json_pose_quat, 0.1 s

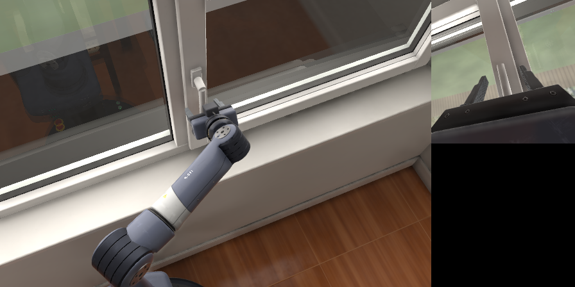R 422 -346 1325, 82 -1 -57, 2 100 0, 70. Camera -181 -123 2365, 42 -18 -89, -38 -92 1
{"arm": {"position": [0.422, -0.346, 1.325], "rotation": [0.466, 0.009, 0.885, -0.003], "gripper": 0.070}}

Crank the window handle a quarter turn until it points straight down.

{"arm": {"position": [0.397, -0.345, 1.342], "gripper": 0.072}}
